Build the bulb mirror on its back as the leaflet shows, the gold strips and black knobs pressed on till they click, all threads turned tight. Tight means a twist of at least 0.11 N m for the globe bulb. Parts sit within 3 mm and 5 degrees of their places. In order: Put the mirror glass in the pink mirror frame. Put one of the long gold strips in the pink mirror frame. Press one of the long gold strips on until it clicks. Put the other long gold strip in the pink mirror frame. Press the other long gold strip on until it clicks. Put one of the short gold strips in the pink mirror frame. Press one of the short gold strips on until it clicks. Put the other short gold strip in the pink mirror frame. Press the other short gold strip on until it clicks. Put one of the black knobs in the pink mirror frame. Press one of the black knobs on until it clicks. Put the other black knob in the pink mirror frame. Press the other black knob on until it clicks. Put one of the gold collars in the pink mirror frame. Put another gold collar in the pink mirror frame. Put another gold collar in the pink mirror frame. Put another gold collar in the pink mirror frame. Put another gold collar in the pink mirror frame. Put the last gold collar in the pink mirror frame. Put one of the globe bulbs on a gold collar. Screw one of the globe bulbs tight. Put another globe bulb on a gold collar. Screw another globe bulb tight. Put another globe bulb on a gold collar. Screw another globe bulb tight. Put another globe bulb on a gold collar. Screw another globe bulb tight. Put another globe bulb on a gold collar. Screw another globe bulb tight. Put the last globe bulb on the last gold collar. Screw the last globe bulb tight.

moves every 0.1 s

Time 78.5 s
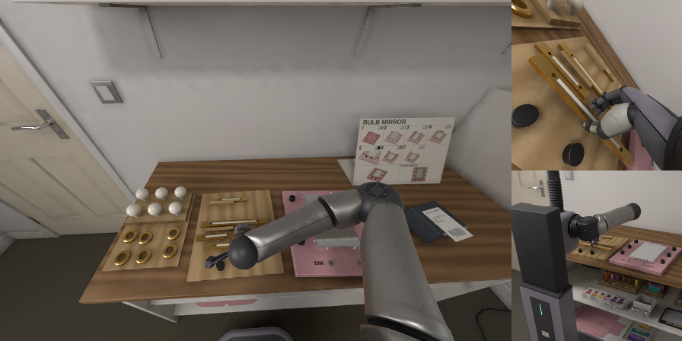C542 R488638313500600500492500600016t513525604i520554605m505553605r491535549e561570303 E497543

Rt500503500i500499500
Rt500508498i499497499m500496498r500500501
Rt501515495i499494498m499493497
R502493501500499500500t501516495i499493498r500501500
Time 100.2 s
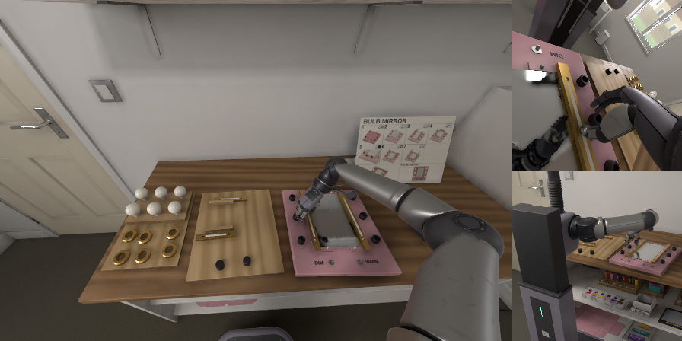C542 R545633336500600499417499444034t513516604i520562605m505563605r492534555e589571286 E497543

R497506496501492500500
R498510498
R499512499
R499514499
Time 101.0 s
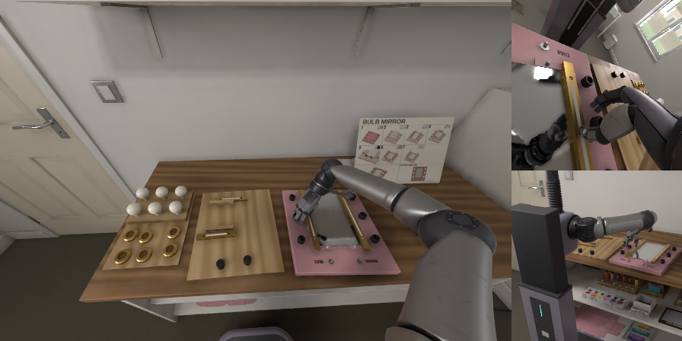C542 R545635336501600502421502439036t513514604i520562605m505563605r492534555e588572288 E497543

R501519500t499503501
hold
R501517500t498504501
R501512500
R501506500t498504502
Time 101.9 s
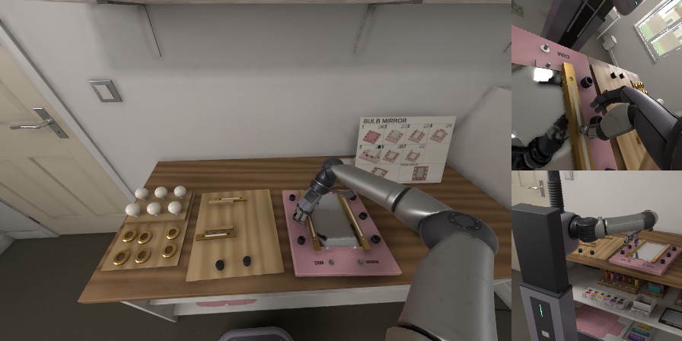C542 R544634335501600500421501438032t512518605i520562605m505563605r492534555e588572286 E497543

Rt500499499
Rt501498499
R499499499
Rt501500500i500499500m500498500
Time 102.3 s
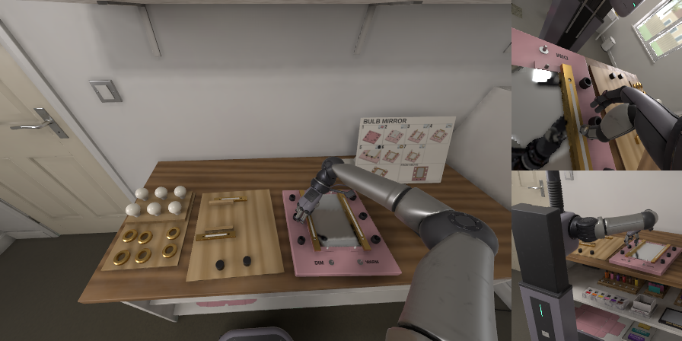C542 R545633335500600500421500439033t512517605i520562605m505563605r492534555e588572286 E497543

R494494498500503500500
R487486497500508500500m500499500
R473485495500517500500
R458490493500526500500
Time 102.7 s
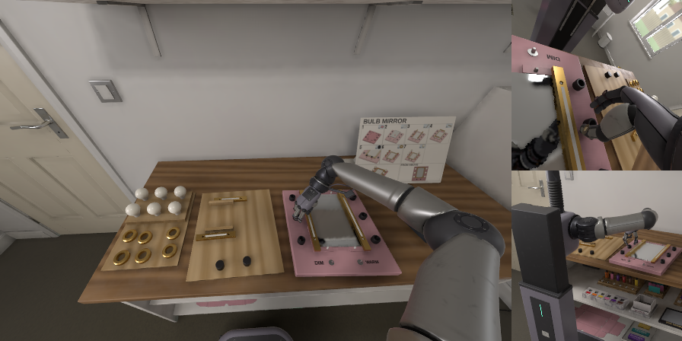C542 R541630334500600500417500445031t513517605i520561605m505561605r492534555e589570285 E497543

R446497491500534500500
R439500491500539500500
R436502490500541500500e500493499
R435503490500541501500e494490505
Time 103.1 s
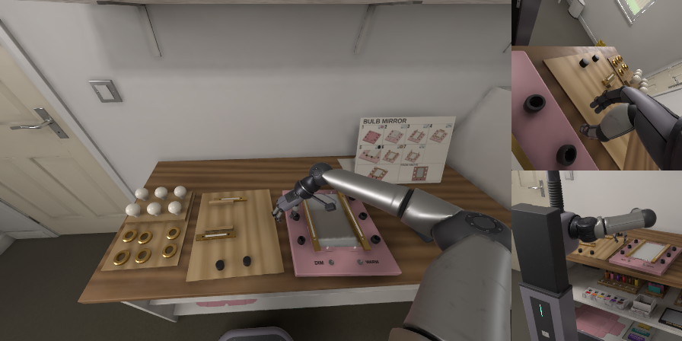C542 R523630332501600500402501482031t513517605i520561605m505561605r492534555e590568284 E497543

R436503490500541501500e486483511
R437502490501540501500
R441502490501537501500
R448501490501532502500
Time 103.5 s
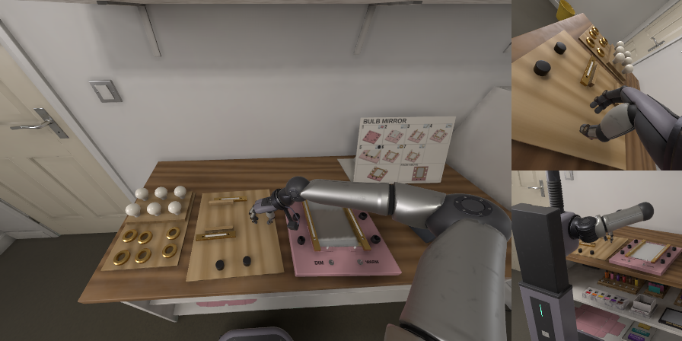C542 R503631329502600500404502527031t513517605i520561605m505561605r492534555e583559289 E497543

R454502490500528502500
R457502490499528501500e460482519
R452503491499531501500e462504523
R445502492500536501500
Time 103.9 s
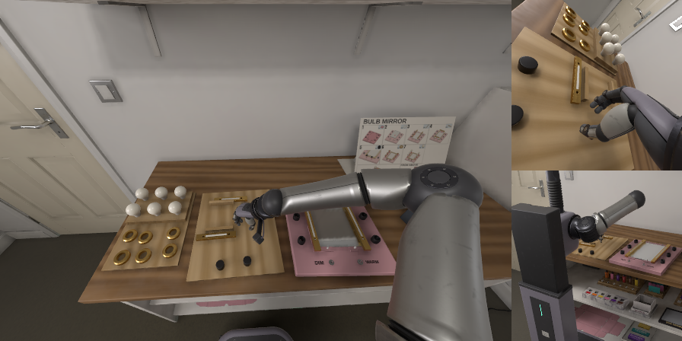C542 R489633326502600499417502556031t513517605i520561605m505561605r492534555e570551295 E497543

R438501493502540502500
R435501492502542502500
R434501491502542502500
R437502490501541502500
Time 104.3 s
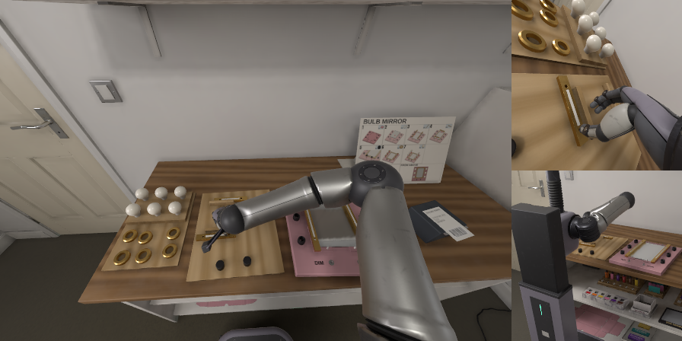C542 R469634324501600499450501586031t513517605i520561605m505561605r492534555e549557304 E497543

R443503490501536501500
R453504491501531501500e433515498
R466506493501522500500e452514496
R479508495500514500500e470514497
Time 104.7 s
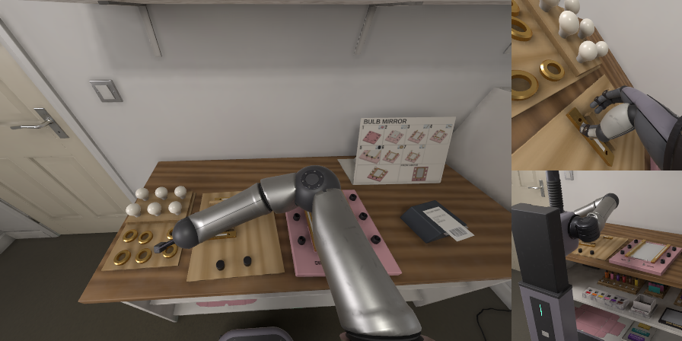C542 R453635322500600500484500599031t513517605i520561605m505561605r492534555e527561305 E497543

R489507497e484509498
R496506498
R499504499
hold
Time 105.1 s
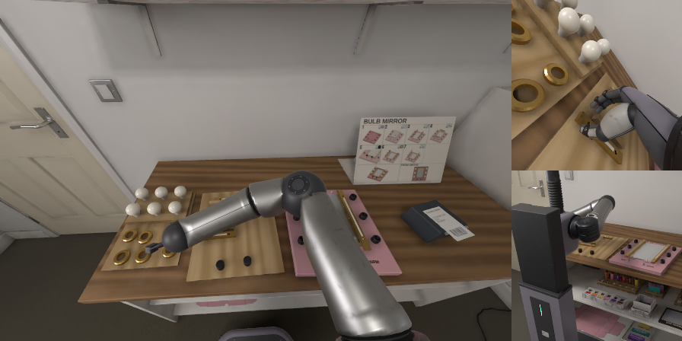C542 R450637321500600500490500599031t513517605i520561605m505561605r492534555e522563304 E497543

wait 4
R500500500
R501500500
hold
hold
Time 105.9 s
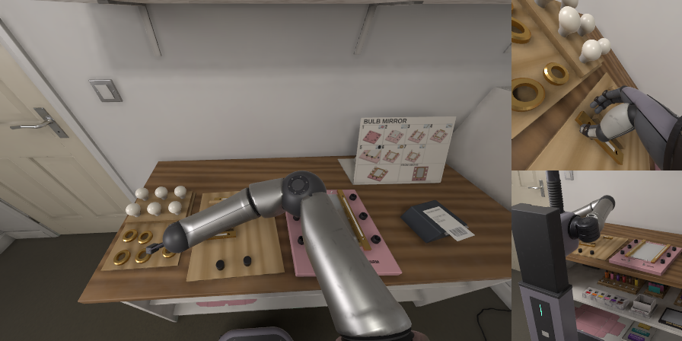C542 R450637321500600500490500599031t513517605i520561605m505561605r492534555e522563304 E497543

hold
R500500500
R500505500500501500500
R500511500
R500514500501501500500
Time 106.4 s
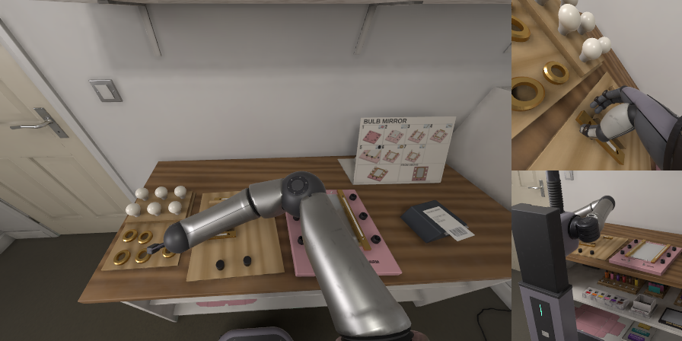C542 R450639321500600500490500600031t513517605i520561605m505561605r492534555e522564304 E497543

R500513500t500505500i500496500m500496500
R500509500m500495500
R500505500t500505500i500496500m500495500
R500503500t500505500i500496500m500495500
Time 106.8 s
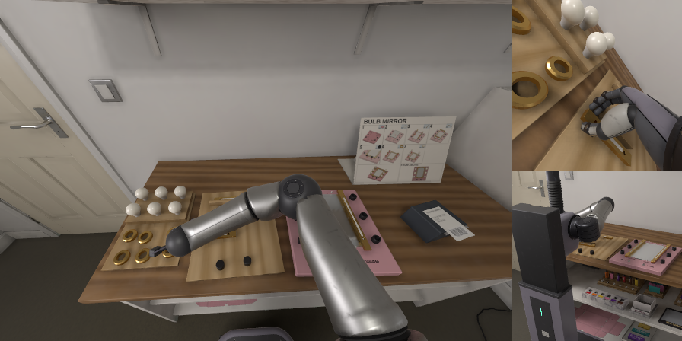C542 R450642321500600500491500600023t513522605i520558605m505557605r492534555e521566304 E497543

Rt500505500i500496500m500495500
Ri500495500
R500499499t502517494i499493498m500492496r500500499
R500497500t504533483i498485494m499484491r500500497
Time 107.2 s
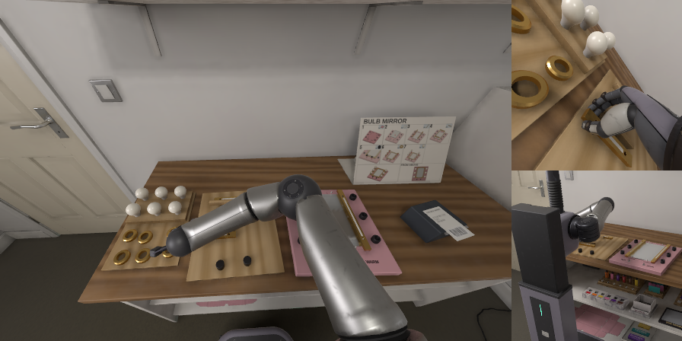C542 R450643321500600500491500600016t513525605i520554605m505553606r492534555e521566304 E497543

R500493500t504535481i497484493m499483491
R500488500t503530486i498486495m499485493
R500484499t503529485i498485494m500484492r500500498
R500485499t503528486m500485493r500500498
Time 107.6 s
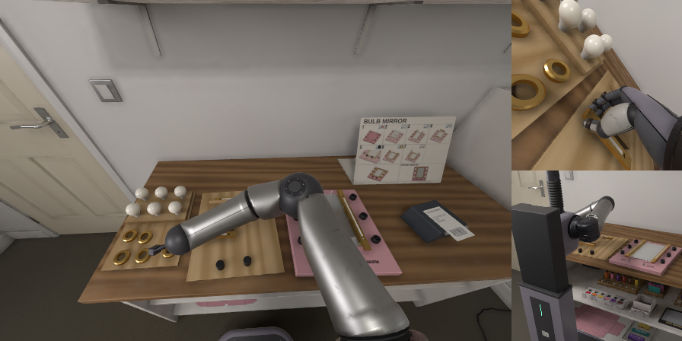C542 R450640321500600501491499600014t513527604i520554605m504553605r492534552e521564304 E497543

R500488499t502525489i498487496m500487494r500500498
Rt502522490i498489496m500488494r500500498
Rt501521492i498490497m500489496r500500498
Rt501519493i499491497m500490496r500501498
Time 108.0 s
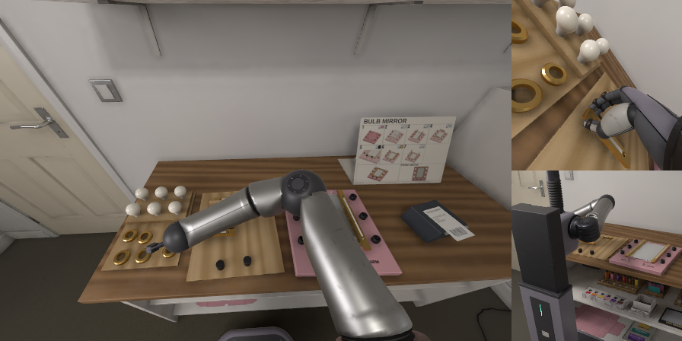C542 R450637321500600501491499600014t513527604i520554605m506553605r492534550e522562304 E497543

Rt501519493r500501498
Rt501518493
Rr500501499
R503493501t502521492i498490497m499489495r500501499e505499501
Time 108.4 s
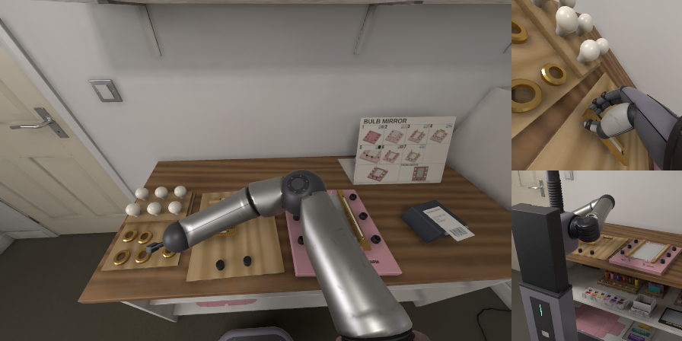C542 R450637321500600500491500600015t513526604i520554605m506554605r492535548e522562304 E497543

R508482503t502524490i498489496m499487494e513494502
R521477509500501500500t502526488i498488495m499486493e526488503
R538479516t503528488i498486495m499485493
R553485523500501499500t503529487i498486495m499484493
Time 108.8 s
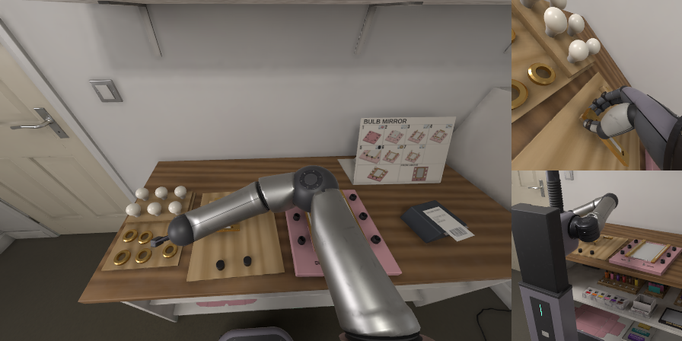C542 R456631324500600500491500600014t513527604i520553604m505553605r492536547e529560305 E497543

R561489526500501499500t504531486i498485495m499483492
R564492528t503529487m499484493e560491496
R565493527500501499500t503526489i498487496m499485493e561494492
R566493528501502499500t502522491i498489496m499487494e560496488
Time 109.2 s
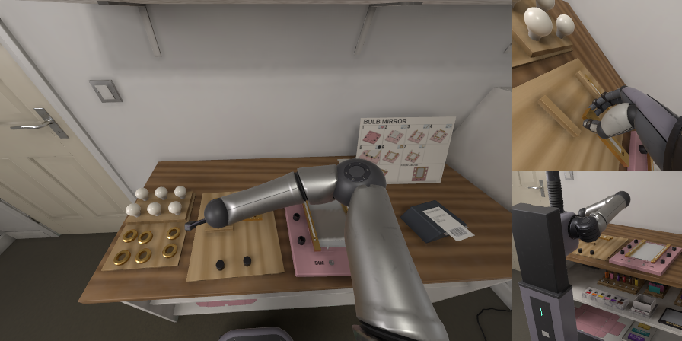C542 R476629333501600500492500600014t513527604i520554605m505553605r492536547e548556304 E497543

R566493528501502498500t501519493i499491497m500489495e556497485
R565494528t501516495i499492498m500490496
R565495528t501515495m500491496
R565496528500501499500t501514495i499493498
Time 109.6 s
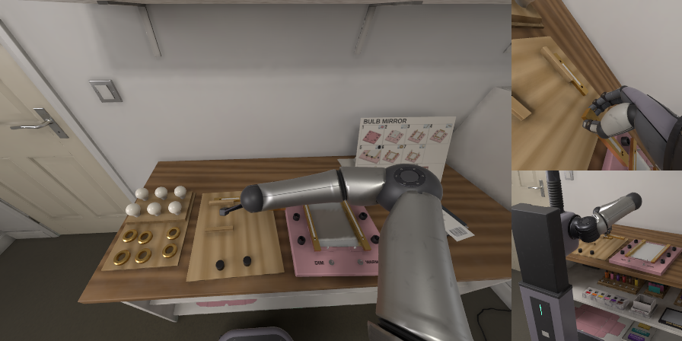C542 R498627342502600501494499600015t513526604i520553605m506553605r492536547e566555298 E497543

R565496528501501498500t501514496i500494498m499492497
R565497528501502498500e541506476
R565498528t501519493i499492497m499490495
R566499528t502521492m499489495
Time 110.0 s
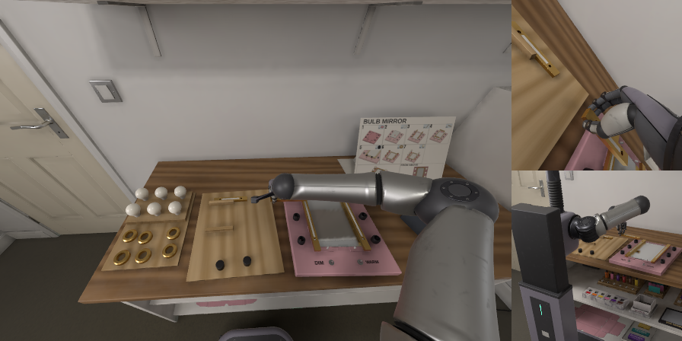C542 R519626352503600502495498600015t513525604i520553605m505553605r492536547e580556290 E497543

R566499528500501499500
R565499528501502499500t502523491i498490497m500488495
R564499528t502525490i498488496m500487494
R559504526501501498500t502526489e514509488
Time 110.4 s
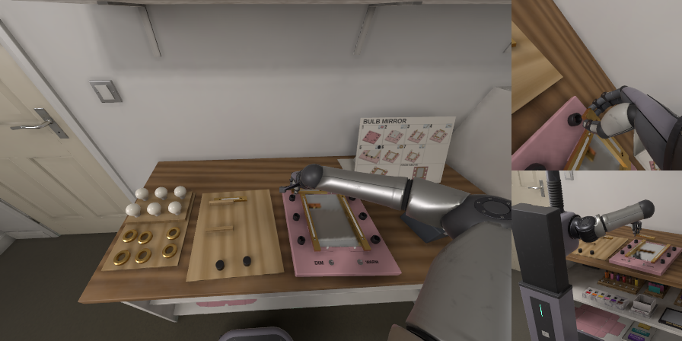C542 R541626361504600502497498600014t513526604i520553605m505553605r492536547e588558284 E497543

R549511521t502525490e510512493
R535517515t502523491i499489497
R519518508t502522492i499490497m499488495
R508516503t502520492i499491497m499489495
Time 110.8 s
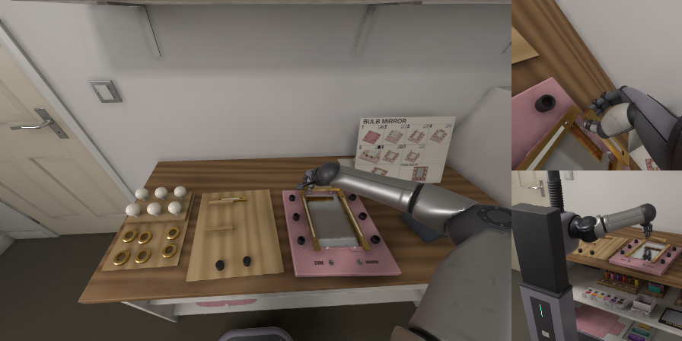C542 R554631367505600502497498600014t512526604i520553605m505553605r492536547e590562282 E497543

R501511500t502518494i499492498m500490496
R499507499500501500500t501516495i499493498m500491496
Rt501515495i499494498
Rt501514496m499492497
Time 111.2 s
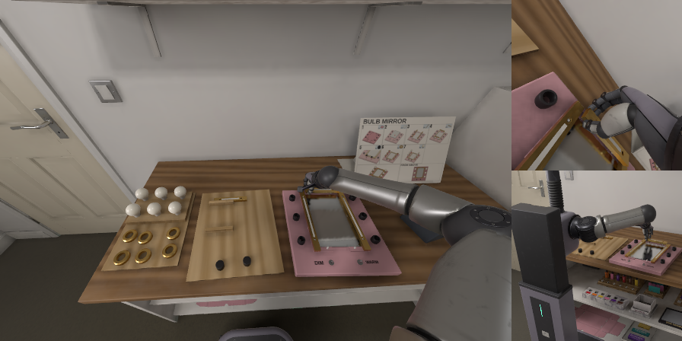C542 R555634367505600502498498600015t513526604i520553605m505553605r492536547e590563283 E497543

Rt501513496i499495498m500493497
Rt501515495i499494498m500492496
Rt501517494i499493498m500491496
Rt502520492i499491497m499489495
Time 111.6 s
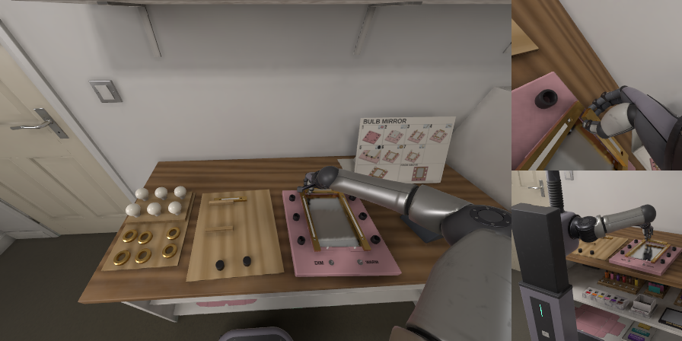C542 R555634367505600502498498600015t513526604i520553605m505553605r492536547e590563283 E497543

Rt502524491i499490497m499488495
Rt502525490i498489496m499487494
Rt503526489i498488496m500486493
Rt503525490m500487494
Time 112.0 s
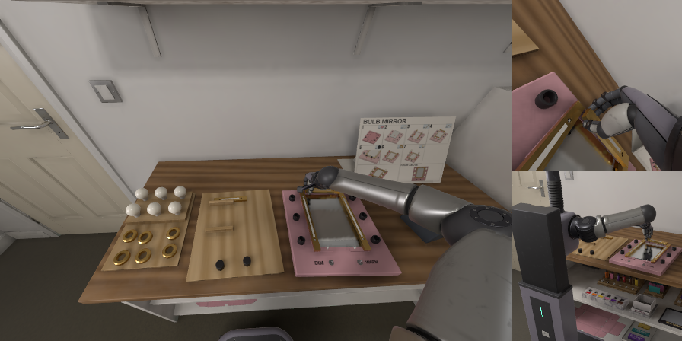C542 R555634367505600502498498600014t513526604i519553605m505553605r492536547e590563283 E497543

Rt502523490i499489496
Rt502522491
Rt502521492i499491497m499489495
Rt502520492
